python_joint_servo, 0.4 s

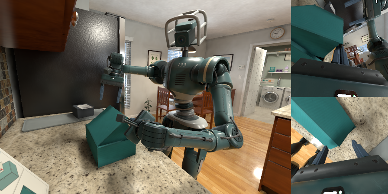R joints 94 29 -83 100 84 -91 9, 489 -80 1118, 21 5 -98, 85 -50 16, 76. L joints 33 29 -22 81 116 -90 -29, 461 110 1057, -21 -96 -18, -69 1 72, 2. Torso joints 484. Base. Camera 716 571 1266, -56 -81 -19, -82 56 3
right.servo_j([1.632, 0.513, -1.452, 1.739, 1.467, -1.591, 0.164])
right.gripper.move(0.076)
left.servo_j([0.580, 0.514, -0.390, 1.415, 2.030, -1.565, -0.508])
left.gripper.move(0.002)
torso.move(0.484)
base.move(0.000, 0.000, 0.000)

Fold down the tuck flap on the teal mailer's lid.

right.servo_j([1.635, 0.263, -1.499, 1.481, 1.543, -1.634, -0.237])
left.servo_j([0.572, 0.511, -0.380, 1.429, 1.987, -1.551, -0.623])
left.gripper.move(0.000)
